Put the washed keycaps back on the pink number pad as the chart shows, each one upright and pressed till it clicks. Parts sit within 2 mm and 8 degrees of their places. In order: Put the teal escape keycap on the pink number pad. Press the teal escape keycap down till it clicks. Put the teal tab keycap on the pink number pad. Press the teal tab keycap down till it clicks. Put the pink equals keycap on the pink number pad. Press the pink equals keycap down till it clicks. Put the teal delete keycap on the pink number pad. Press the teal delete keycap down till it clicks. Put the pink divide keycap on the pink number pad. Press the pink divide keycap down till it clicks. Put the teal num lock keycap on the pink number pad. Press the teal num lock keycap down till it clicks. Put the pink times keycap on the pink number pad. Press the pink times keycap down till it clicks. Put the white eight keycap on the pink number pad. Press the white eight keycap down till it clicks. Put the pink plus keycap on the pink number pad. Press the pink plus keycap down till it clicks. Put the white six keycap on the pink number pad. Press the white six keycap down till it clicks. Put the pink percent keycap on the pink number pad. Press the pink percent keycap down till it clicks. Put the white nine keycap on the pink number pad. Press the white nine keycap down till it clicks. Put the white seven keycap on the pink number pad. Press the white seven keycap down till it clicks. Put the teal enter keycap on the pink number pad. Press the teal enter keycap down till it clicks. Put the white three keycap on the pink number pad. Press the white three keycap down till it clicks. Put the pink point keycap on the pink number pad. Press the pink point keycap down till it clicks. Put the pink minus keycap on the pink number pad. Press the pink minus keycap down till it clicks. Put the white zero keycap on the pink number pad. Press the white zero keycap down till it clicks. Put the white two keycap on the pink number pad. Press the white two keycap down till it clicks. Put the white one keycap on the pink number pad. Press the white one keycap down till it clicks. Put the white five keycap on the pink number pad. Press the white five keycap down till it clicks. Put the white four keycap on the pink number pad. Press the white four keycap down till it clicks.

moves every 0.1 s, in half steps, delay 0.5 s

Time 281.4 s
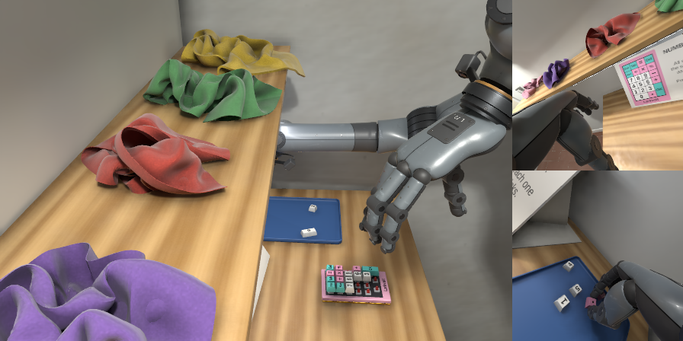C528 R486669521500600500402500479004t517531623i525559625m506544573r487540564e592607498 L544580370501600500595499532096t517513622i529394623m506393625r482393621e609542298

R593484412500464498500
R599486402498462498500
R598490398498460498500
R596494397503460495500
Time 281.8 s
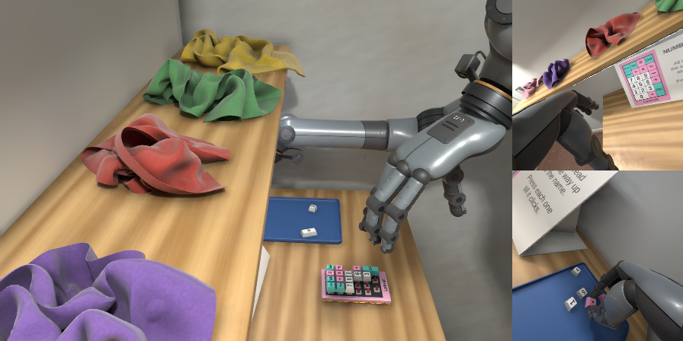C528 R496664513499600501406499465004t517531623i525559625m506544573r487540564e602611502 L544580370501600500595499532096t517513622i529394623m506393625r482393621e609542298

R596498395508460492500
R593500393512460491500
R593502391512460491500e537498502
R593502391512460491500e529498500
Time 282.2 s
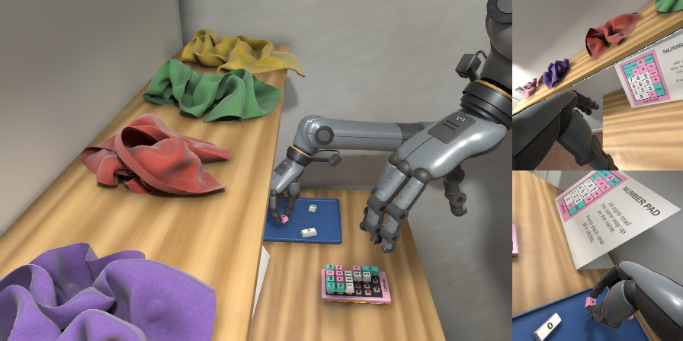C528 R514661494499600501418500443004t517531623i525559625m506544573r487540564e621614504 L544579370501600500595499532096t517513622i529394623m506393625r482393621e609542298

R591504394515462493500e521496502
R581506404513466495500e513496501
R564508420509472496500e506500499
R546508447503480497500
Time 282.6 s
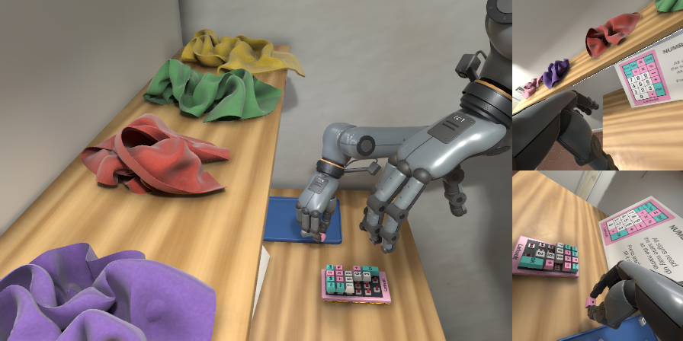C528 R534661472503599510438509422004t517531623i525559625m506544573r487540564e632613505 L544580370501600500595499532096t517513622i529394623m506393625r482393621e609542298

R526506468500488498500
R511504485500494498500
R503500495
hold
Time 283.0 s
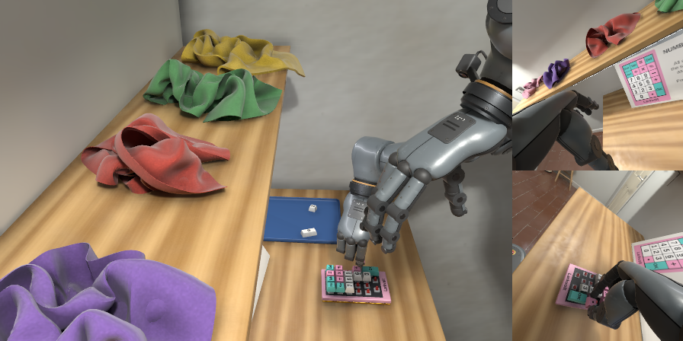C528 R552662452502598520459520411004t517531623i525559625m506544573r487540564e636613505 L544579370501600500595499532096t517513622i529394623m506393625r482393621e609542298

hold
R500508500
R502514500500502500500
R502516500
